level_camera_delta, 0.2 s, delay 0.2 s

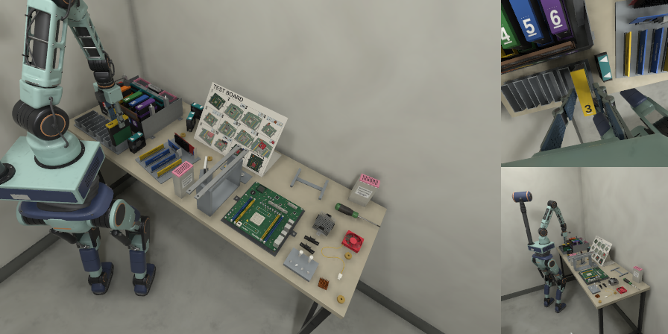R -512 856 1018, 0 100 0, 83 0 -56, 41. Base. Camera 1009, 8 73 68, 99 -11 0

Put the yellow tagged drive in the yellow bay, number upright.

R500500500500500500476 B500500500
